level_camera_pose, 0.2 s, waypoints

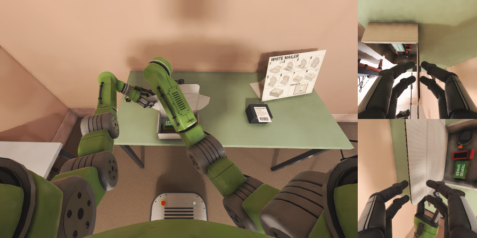R -68 513 522, 0 82 57, 0 57 -82, 36, tips 18 -26 147, 18 26 147, -18 26 146, -18 -26 147. L -147 640 531, 79 62 1, 0 -1 100, 11, tips 18 14 147, 18 -13 147, -18 -11 147, -18 13 147. Base. Head 0 57. Camera 809, 0 84 54, 100 0 0
R483628381500582557500557418036t500500500i500500500m500500500r500500500 L463660383579562501500499600011t500500500i500500500m500500500r500500500 B500500500 E500500

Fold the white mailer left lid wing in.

R483630381500582557500557418037r500499500 L463660383579562501500499600001t500494500i500506500m500506500r500494500
